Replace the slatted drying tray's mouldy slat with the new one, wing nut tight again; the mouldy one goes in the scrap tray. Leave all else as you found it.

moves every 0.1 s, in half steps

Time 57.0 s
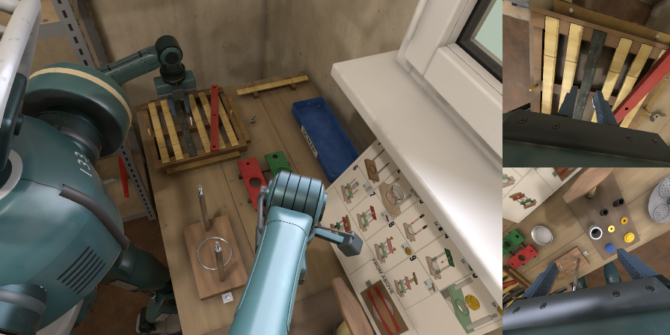C553 R514647312500600500498500400110e488581241 L448699455500600499594500533032e381657424

L500534500
L500530500
L500526500
L500518500
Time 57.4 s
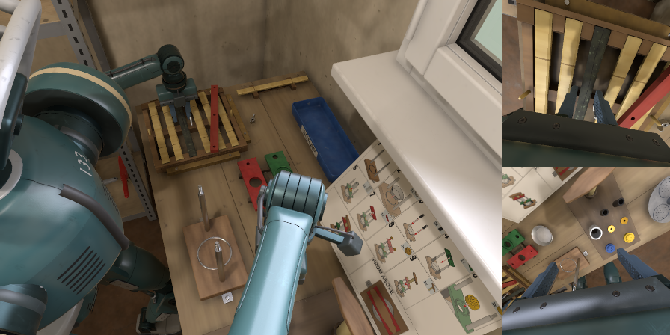C553 R514647312500600500498500400110e488581241 L448705455500600499594500533032e381659423

L500512500
hold
hold
L500498500500500500468
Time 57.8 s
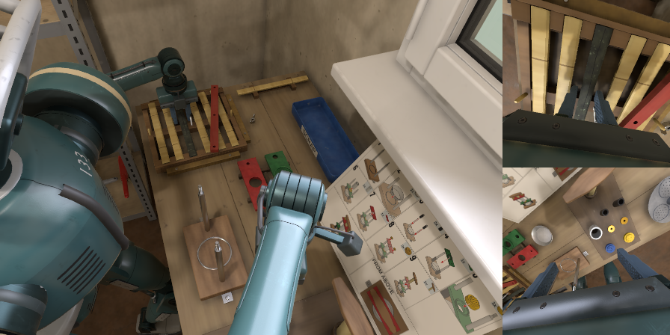C553 R514647312500600500498500400110e488581241 L448707455500600499594500533032e381659422

hold
hold
hold
L502498501
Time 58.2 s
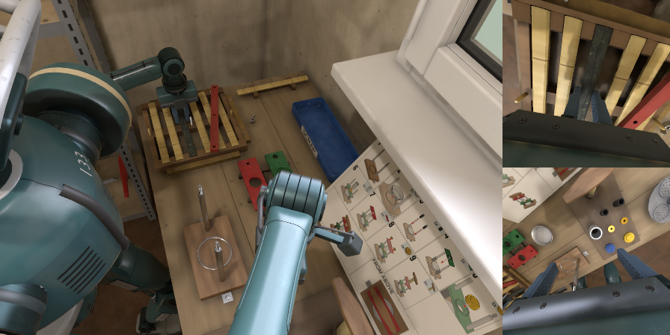C553 R514647312500600500498500400110e488581241 L448707455500600499594500533021e381659422

L500482500
L500464500
L500452500
L501446498e503484515
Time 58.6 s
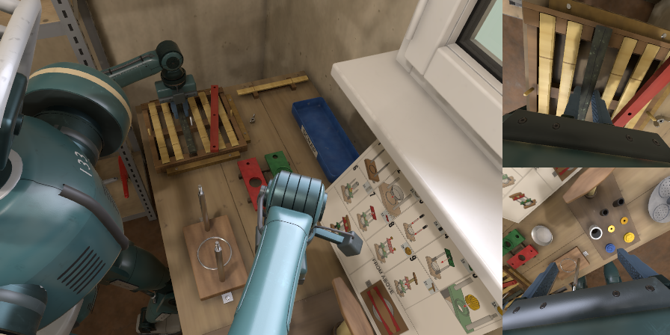C553 R514647312500600500498500400110e488581241 L448700455500600499594500533021e381658424

L507446499e506484519
L517452498501500498500
L541466495500500496500
L567480493501500494500e543494534
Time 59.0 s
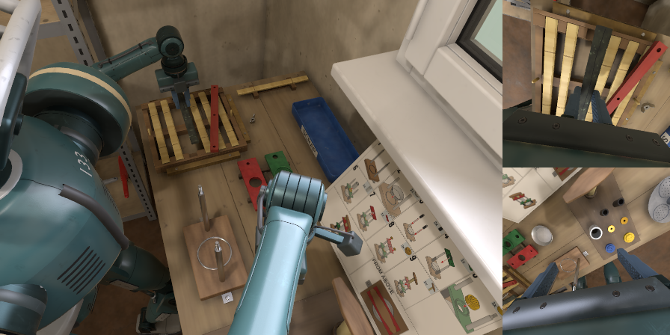C553 R514647312500600500498500400110e488581241 L453690454502600499594498533021e385656428

L590494489502500492500e549474549
L605502486504500488500e557470551
L611504485504502488500
L612504486504502488500
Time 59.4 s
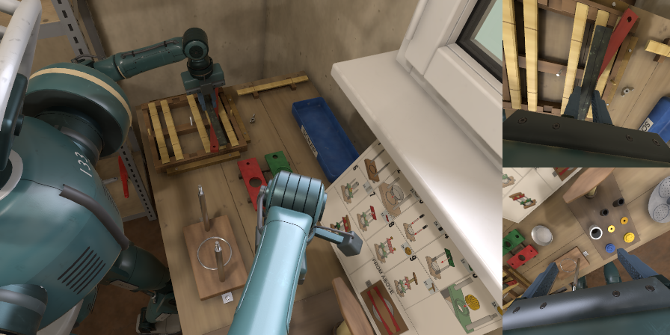C553 R514647312500600500498500400110e488581241 L471690452507600501594493533021e397651439

L614504487503500486500
L615504485503500486500
L615504485503502486500
L612504486502502488500e585466523
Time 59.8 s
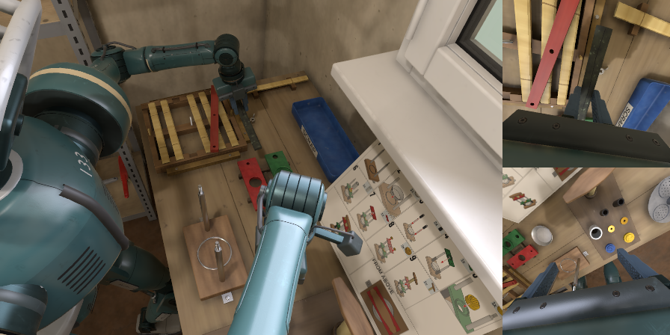C553 R514647312500600500498500400110e488581241 L498691450516599504593483531021e414646446

L602504487504500488500
L592502490504500488500
L586502492501500489500
L586502492501500489500e570540476
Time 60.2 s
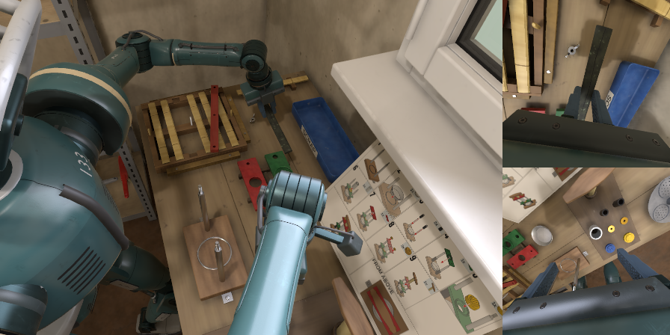C553 R514647312500600500498500400110e488581241 L518691448523597507592476531021e430640448

L591504488503502490500
L594504485503502490500
L596502486504502488500
L579502488503502490500
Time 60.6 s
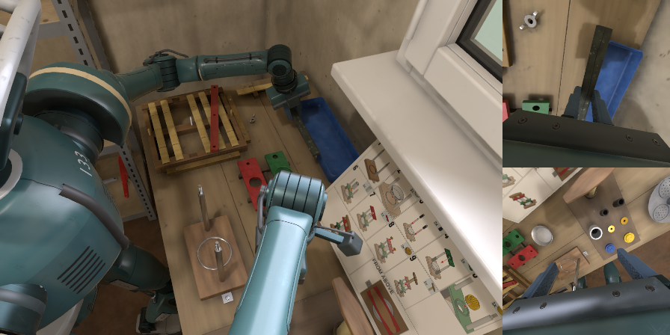C553 R514647312500600500498500400110e488581241 L538692446529595509590469530021e447650440

L559502491504500493500
L535500494
L518500496
L507500499
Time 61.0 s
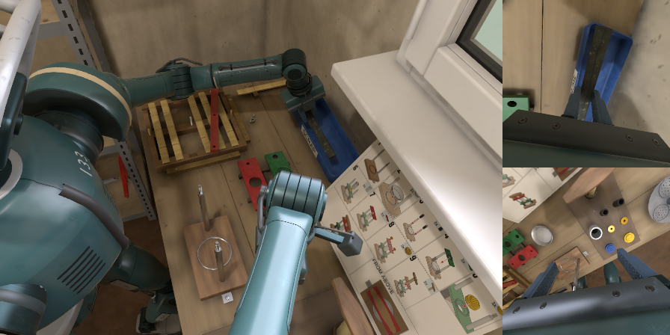C553 R514647312500600500498500400110e488581241 L546692445532594510589466529021e454652436

hold
hold
hold
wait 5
L518508501498502499500
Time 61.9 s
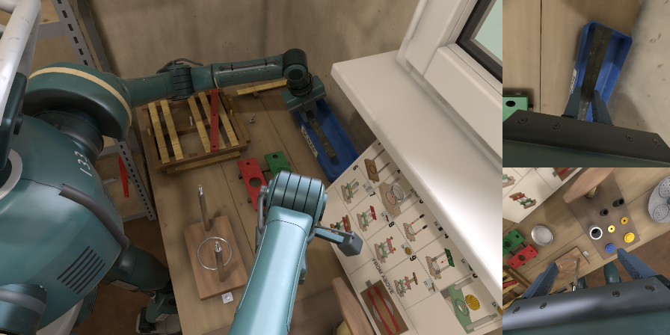C553 R514647312500600500498500400110e488581241 L547692445532594510589466529021e455652436

L538516502
L548526503
L548536503501502498500
L530546503
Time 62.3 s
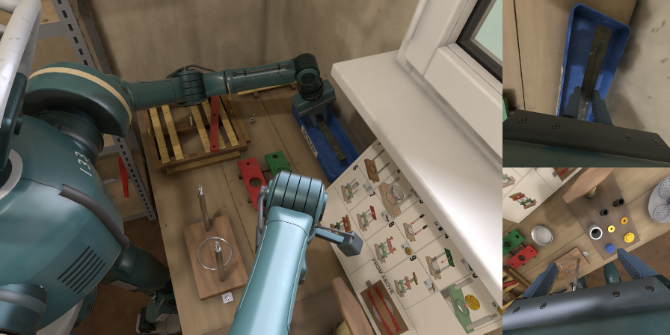C553 R514647312500600500498500400110e488581241 L556698445533594509590466528021e463653430

L512552502
L504546502
L500534500
L498522499
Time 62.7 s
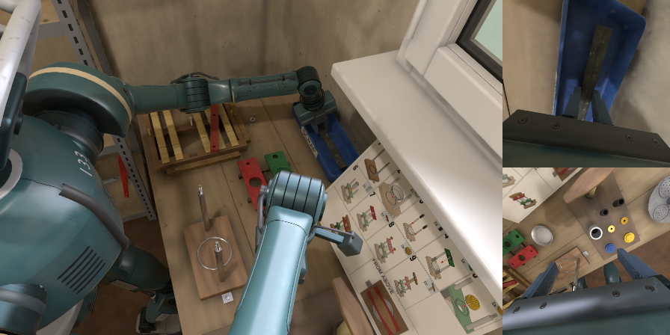C553 R514647312500600500498500400110e488581241 L557706446533594509590465528021e465656427

L500514500
hold
L500500500500500500512
hold
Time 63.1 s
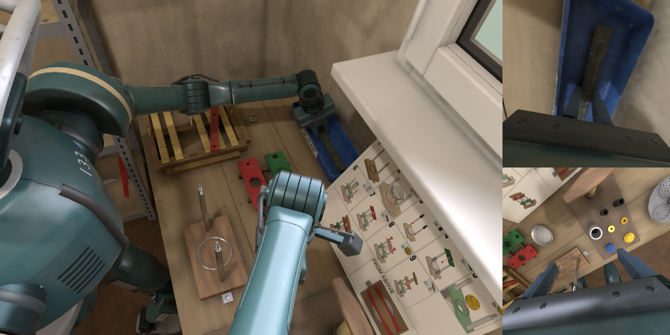C553 R514647312500600500498500400110e488581241 L557709445533594509590465528021e465656427

hold
hold
hold
hold
L500482500
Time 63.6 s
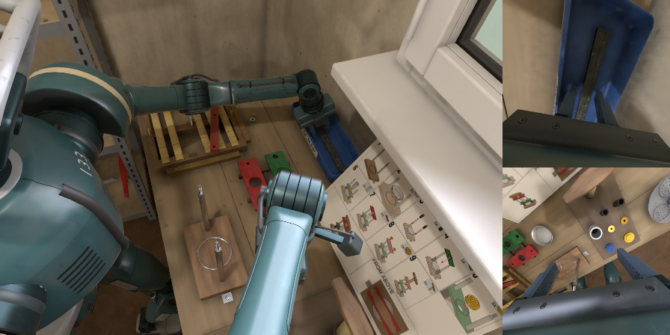C553 R514647312500600500498500400110e488581241 L557709445533594509590465528033e465656427

L499464502
L496450503
L491446504500498500500
L483448516497490501500
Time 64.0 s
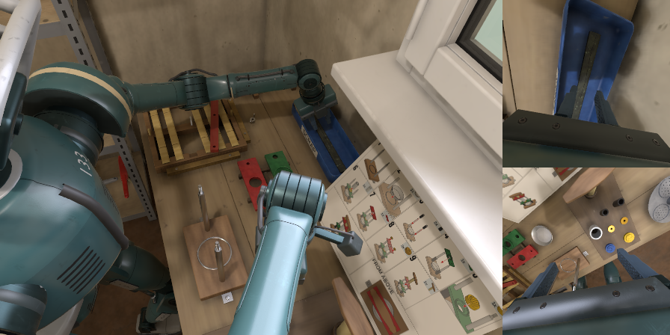C553 R514647312500600500498500400110e488581241 L556699446533594509589465528033e464654429

L475456525494482499509
L470476534490474497500e475490525
L469492540489468499500e474492522
L469500545488464498500
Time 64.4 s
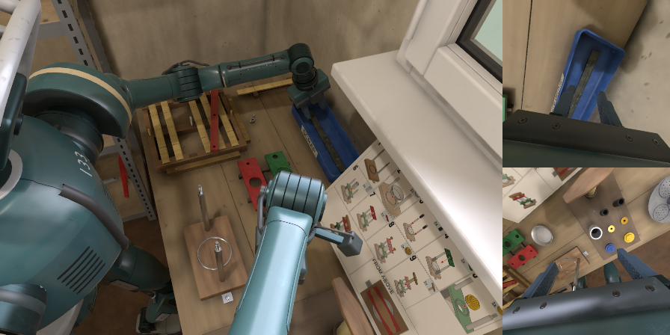C553 R514647312500600500498500400110e488581241 L550693453533594510582467546042e459652434

L469502545488464498500
L468504542488464498500
L468504542490464497500
L468504542490466497500
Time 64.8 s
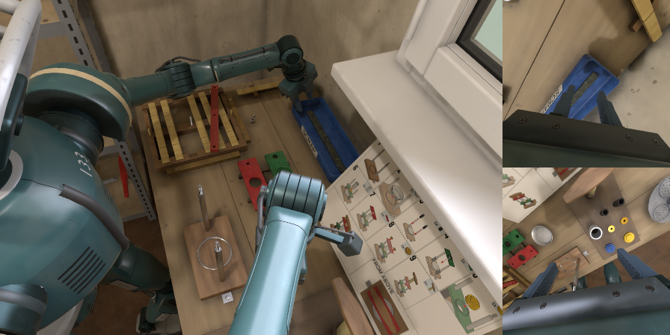C553 R514647312500600500498500400110e488581241 L543694462532594510566470569042e454651437

L468502542489466499500
L468502542488464498500
L468502542488464498500
L469502545489464499500
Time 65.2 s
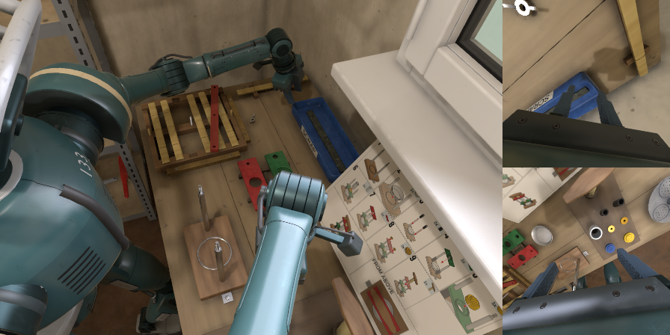C553 R514647312500600500498500400110e488581241 L536694471531594510545476586042e449651439

L469502545490464497500
L468504542490466497500
L468504542488466498500
L470502543488466498500
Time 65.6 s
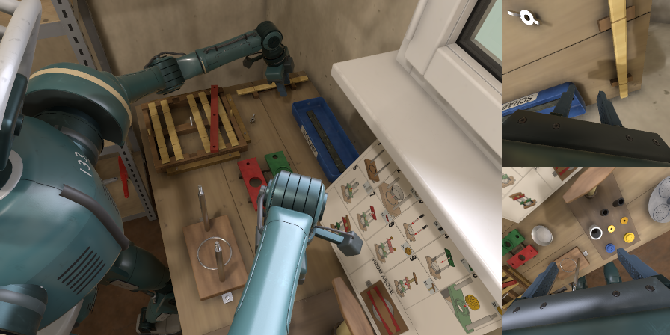C553 R514647312500600500498500400110e488581241 L529695480530595510520483597042e446651441

L468502542489466499500
L468502542490464497500
L468502542490464497500
L468504542488464498500e492488507
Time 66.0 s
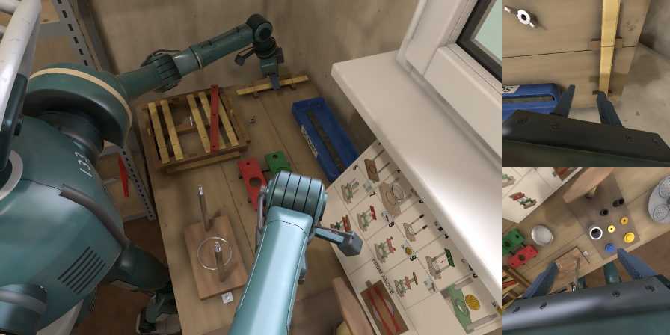C553 R514647312500600500498500400110e488581241 L522695489530595510494491599042e444650442

L471502541488466498500
L473500538492470498500
L477502531494476499500
L484502521496484500500
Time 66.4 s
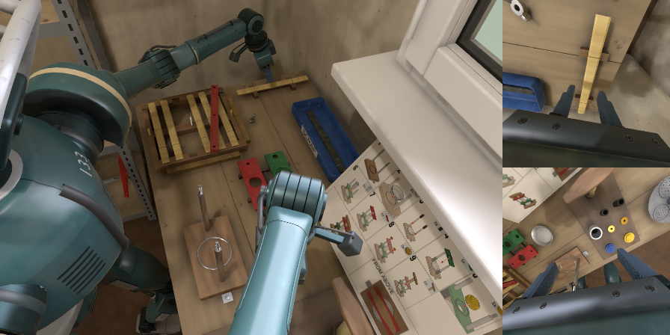C553 R514647312500600500498500400110e488581241 L516696497529595510472499596042e443647443

L493500512496490498500
hold
hold
hold
hold
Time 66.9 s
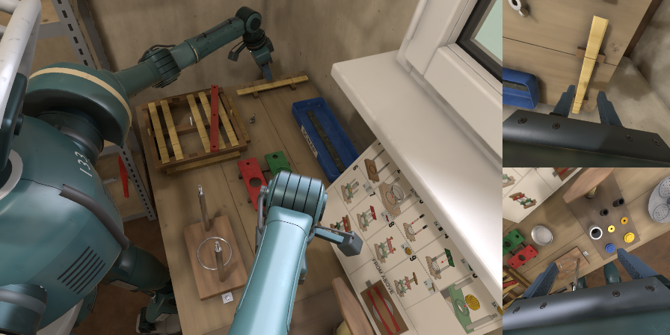C553 R514647312500600500498500400110e488581241 L516696498529595510467500595042e444647443

hold
L500518496
L499536493
L498546492
